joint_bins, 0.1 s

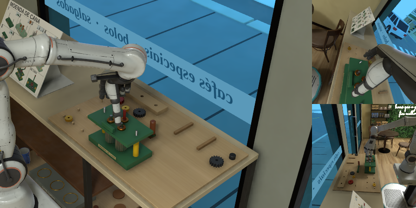R joints 14 -4 114 16 83 -119, 491 34 191, -2 2 -100, 39 92 1, 136, tips 21 -16 175, 33 149 177, 9 149 178, -14 57 94, -30 55 85. Torso joints 506. Base. Camera -379 -1063 1176, 58 58 -57, 73 -68 5

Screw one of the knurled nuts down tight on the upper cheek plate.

126 127 125 127 128 135 255 128 135 130 128 124 129 128 126 128 128 128 128 128 128 128 128 128 128 128
